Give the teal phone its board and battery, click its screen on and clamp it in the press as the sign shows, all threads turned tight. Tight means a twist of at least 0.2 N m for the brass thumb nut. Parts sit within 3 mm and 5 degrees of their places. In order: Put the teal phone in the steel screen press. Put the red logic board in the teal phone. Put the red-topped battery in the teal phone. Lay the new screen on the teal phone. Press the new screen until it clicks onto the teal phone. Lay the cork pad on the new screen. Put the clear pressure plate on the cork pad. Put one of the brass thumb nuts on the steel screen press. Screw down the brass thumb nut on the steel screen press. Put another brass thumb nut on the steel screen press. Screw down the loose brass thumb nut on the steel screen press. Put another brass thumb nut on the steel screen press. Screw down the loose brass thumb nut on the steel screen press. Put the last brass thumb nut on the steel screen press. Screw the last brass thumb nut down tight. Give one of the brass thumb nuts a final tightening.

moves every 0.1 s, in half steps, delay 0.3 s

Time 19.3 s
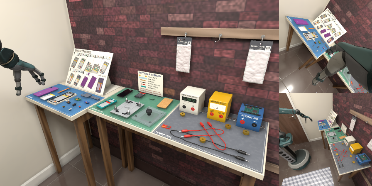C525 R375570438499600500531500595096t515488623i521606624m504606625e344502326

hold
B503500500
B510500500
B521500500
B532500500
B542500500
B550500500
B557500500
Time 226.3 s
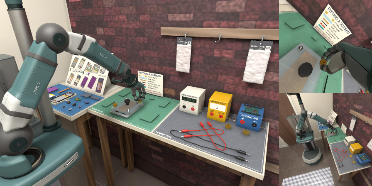C525 R490617489502600498564500577016t513532623i524562624m506564624e425517410

R503500496513526510500t509528488i498487496
R503500496513524510500
R503502496513522510500
R503502496509516507500t510527489
hold
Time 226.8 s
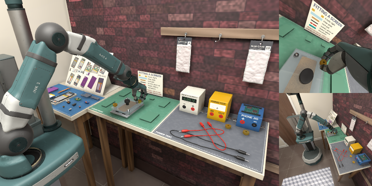C525 R491617489492599511579500561016t512532623i524563625m507564624e425517409

Rt510525490i497488496m498487495
hold
Rt507519494i498491497m499490497
Rt502507498i500497499m501497499
Rt499499500i501501500m501501500
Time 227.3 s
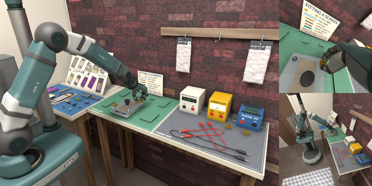C525 R491617489490598517584500554017t513532623i524563625m506564624e425517408

Rt499497500i500503500m501503500
Rt500496500i500505500m501505500
Rt501492500i499507500m500507500
Rt502494500m499504500
Ri500502500
hold
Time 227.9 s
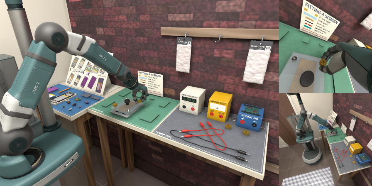C525 R491618489489598516584500554024t512528624i524567625m507567625e425517408

Rt501500501
R498498500498494498500
R497498504484470486500
R495498507470444472500
R495500507465428462500m500500501
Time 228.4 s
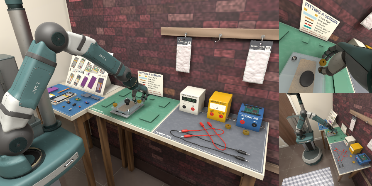C525 R491618489489598516584500554034t515522624i524571625m506571625e425517408

R493500505469430462500
R494500503482456474500
Rt500506500i500494500m500494500
R498500500500498498500t500504499i499498500m500498499
Rt501514497i499494499m500494498
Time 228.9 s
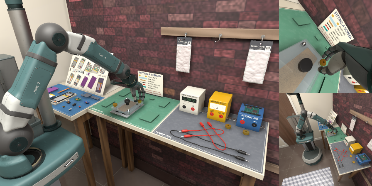C525 R491618489515599492547500588034t515523625i524571625m506572626e425517410

Rt502524492i498488497m500490496
Rt504530487i498483494m499486494
Ri498482494
Rt504530487i498479493m499487495
hold
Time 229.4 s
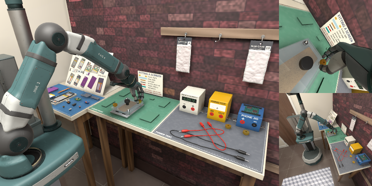C525 R491618489517598492544499590021t515531623i524570626m506564624e424517410

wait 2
R500498500498500502500
R500498500501508506500
R502498500505516509500
R502498500508520513500
R502498500508520513500
R504500499508520513500t506531486i498489497m500486494
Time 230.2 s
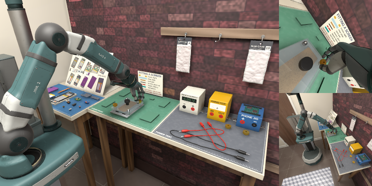C525 R491618489514599493548500588020t514531623i524570625m505563624e424517410

R504498497508520511500
R504498497510522511500
R504498499510522511500
R502498500510522511500
R504500499511522511500
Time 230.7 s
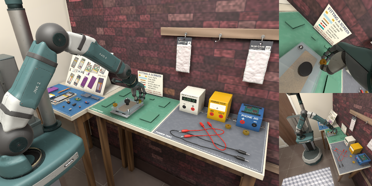C525 R491618489503600498563500578016t512532623i524564625m505563624e425517410

R504500497511522511500
R504498497511520509500t510530487
R504500499507512505500
hold
R502500500
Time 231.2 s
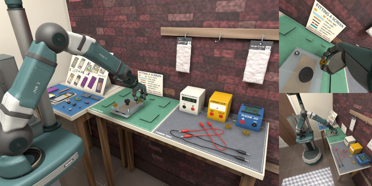C525 R491618489493599508577500564016t511532623i524564624m505564624e425517409

hold
Rt508523491i498492497m500490496
Rt503508498i499497499m500496499
Rt500499500i500501500m500501500
Rt500497500i500503500m500503500
Rt500496500i500505500m500505500
Rt502493501i500507501m500507501
Rt503493501i500504501m501504501
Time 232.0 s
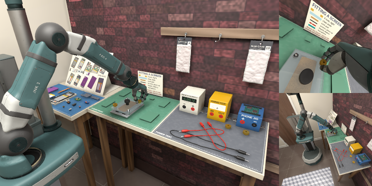C525 R491618489492599510579500562020t511530623i524565625m505565624e425517409

Rt503496501
hold
hold
R500496500
R498482498503498496500
R498466498508494487500
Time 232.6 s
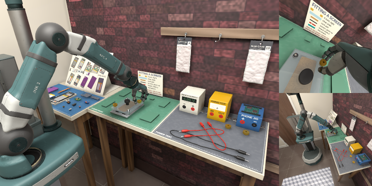C525 R491618489492599510579500562033t515522624i524571625m506571625e425517409

R496466497513490478500
R496474497514488472500
R496480497516488470500
R496480499516488468500
R496482499516490468500
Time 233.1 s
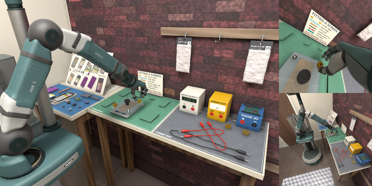C525 R491611489505598518574484566033t515522624i524571625m506571625e421513405

R496484499514490470500
R496490499
R498496498503498494500
hold
hold
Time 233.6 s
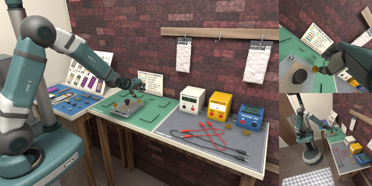C525 R491607489527591531561459568033t515522624i524571625m506571625e419511402

B501500500
B508500500
B521500500
B537500500
B549500500
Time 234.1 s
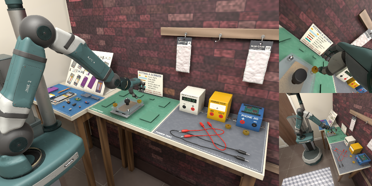C525 R491607489528591531560458568033t515522624i524571625m506571625e419511402

B557500500
B560500500
B559500500
B552500500
B542500500
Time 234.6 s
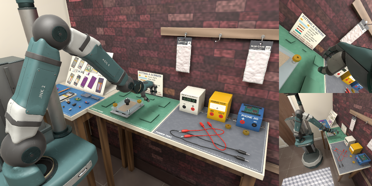C525 R509607476528591531560458568033t515522624i524571625m506571625e434511391

B528500500
B513500500
hold
hold
hold
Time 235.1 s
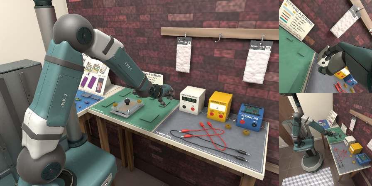C525 R528607463528591532560458568033t515522624i524571625m506571625e455511376

hold
hold
R528498484500506500500t500497500i499503500m500503500
R558494468500512500500
R583494455502516498500i500503500
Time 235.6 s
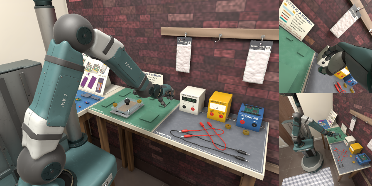C525 R527607463528591531560458568033t515522624i524571625m506571625e455511376

R594492449502518498500
R602494444502520498500
R603494442502520498500
R601498442501518496500
R600498444501518496500
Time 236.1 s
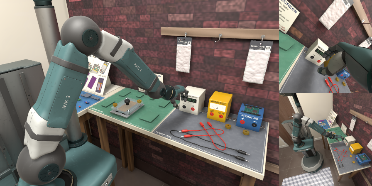C525 R545605454532590528568457559039t515520624i524574626m506574625e460513375

R594500445502518498500
R592500445502518502500
R594500445503520508500
R597504443502522516500
R591504443503522522500
